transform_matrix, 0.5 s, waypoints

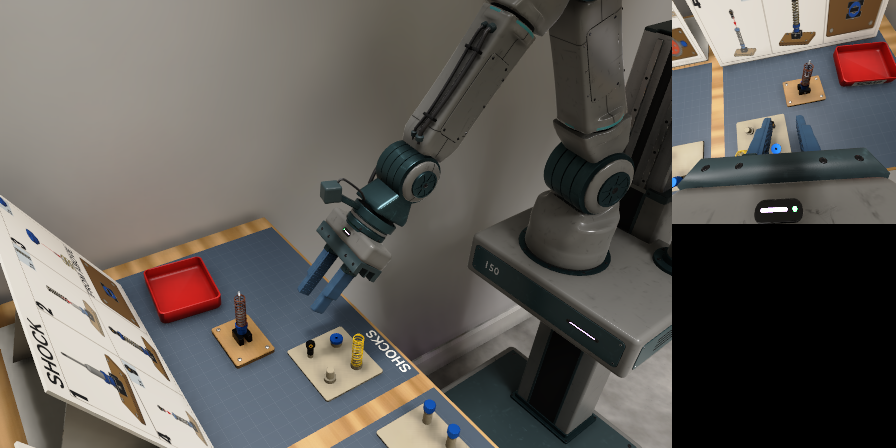R 574 -78 946, 64 -8 -77, -14 -99 -1, 34. Base. Camera 942 448 1517, -50 -65 -57, -81 59 4
matrix: 0.760 -0.137 0.635 0.574 -0.110 -0.990 -0.082 -0.078 0.641 -0.007 -0.768 0.946; gripper: 0.034
base: 0.000 0.000 0.000

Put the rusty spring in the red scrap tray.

matrix: 0.726 -0.219 0.652 0.652 -0.171 -0.976 -0.136 -0.135 0.666 -0.013 -0.746 0.939
